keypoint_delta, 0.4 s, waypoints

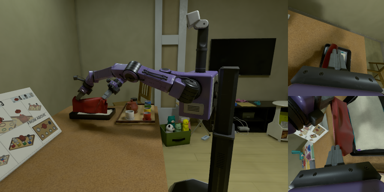R -275 256 1085, -58 62 -53, 7 68 73, 2. L -463 259 1103, -65 72 24, 9 -24 97, 2. Base. Camera 410, 0 22 98, 100 1 0

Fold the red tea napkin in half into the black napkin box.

R498521512507496489506503496 L501519503495498494498500485 B500500500
